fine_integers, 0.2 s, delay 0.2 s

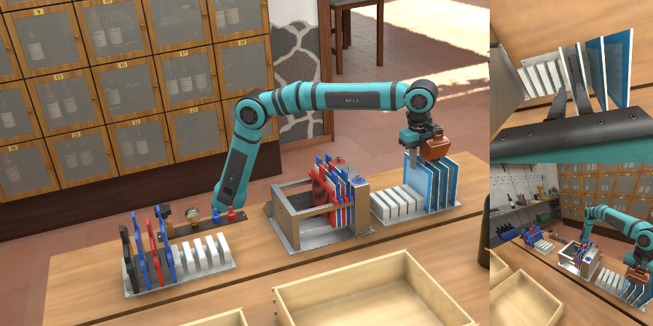R 447 650 1051, 0 0 -100, -20 98 0, 20. Base. Camera 1771 101 1829, -89 1 -46, 7 99 -12
44687,65011,105135,3143,-31231,47,1951,0,0,0

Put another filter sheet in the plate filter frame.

44650,64949,104974,3144,-31241,28,0,-3,-8,-1
